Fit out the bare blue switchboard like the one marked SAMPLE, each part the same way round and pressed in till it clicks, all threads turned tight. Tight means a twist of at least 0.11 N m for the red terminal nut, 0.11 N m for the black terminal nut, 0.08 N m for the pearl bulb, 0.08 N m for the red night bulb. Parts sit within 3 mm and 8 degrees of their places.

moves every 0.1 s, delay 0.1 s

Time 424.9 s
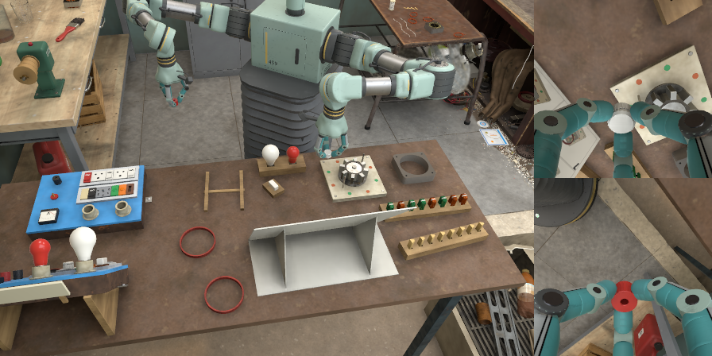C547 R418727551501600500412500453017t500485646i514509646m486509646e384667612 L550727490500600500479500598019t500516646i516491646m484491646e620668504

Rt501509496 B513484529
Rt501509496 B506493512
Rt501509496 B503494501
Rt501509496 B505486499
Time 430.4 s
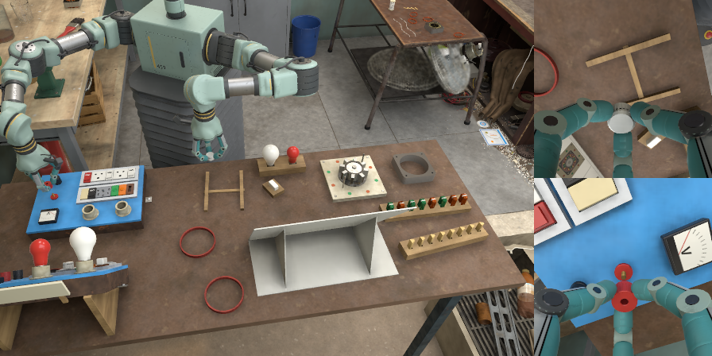C547 R330750474502600500430501429017t500485646i514509646m486509646e316681544 L458727487500600500474500597019t500516646i516490646m484491646e526668504

Rt501509496
Rt501509496
Rt501509496
R500499501t501509496
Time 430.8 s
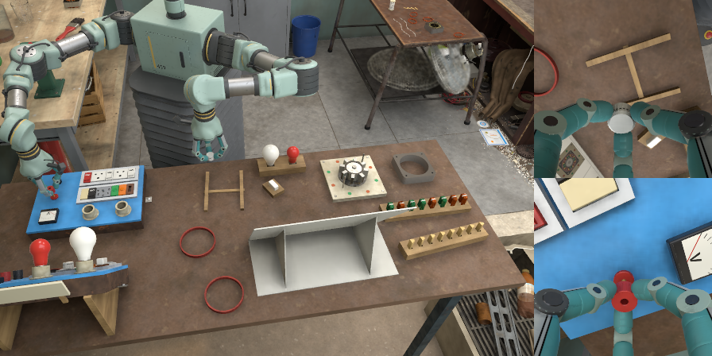C547 R330753475502600499430501428017t500485646i514509646m486509646e315682544 L458727487500600500474500597019t500516646i516490646m484491646e526668504

Rt501509496
Rt501509496
R500499502t501509496
R500500502t501509496
R500501502500500501500t501509496
R499503502t501509496
R500505502t501509496 Li487508493m512505494
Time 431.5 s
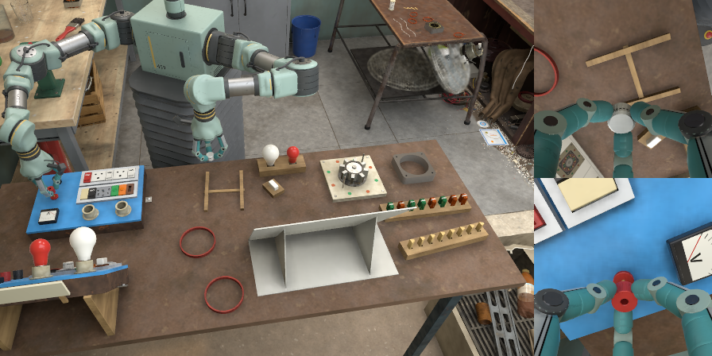C547 R330754475502600499430501428017t500485646i514509646m486509646e316682544 L458727487500600500474500597019t500516646i516490646m484491646e526668504

R500506502t501509496
R500506502t501509496
R500504502t501509496
R500503501t501509496
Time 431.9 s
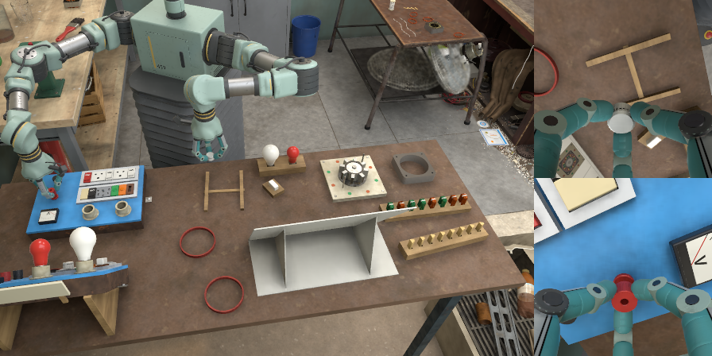C547 R330756475501600499430500428017t500485646i514509646m486509646e316683544 L458727487500600500474500597019t500516646i516491646m484490646e526668504

Rt501509496
Rt501509496
Rt501509496i486491492
R500499502t501509496
Rt501509495
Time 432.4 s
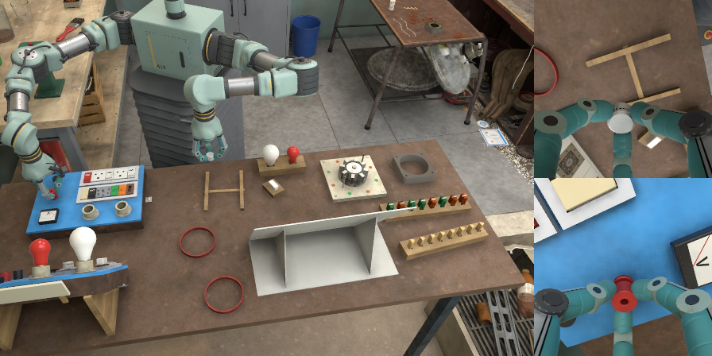C547 R330756475501600499430500428017t500485646i514509646m485509646e316684544 L458727487500600500474500597019t500516646i516491646m484490646e526668504

Rt501509496 Li486507493m511506495
R500500502t501509496i487492493
R500501502t501509496
R500503502t501509496
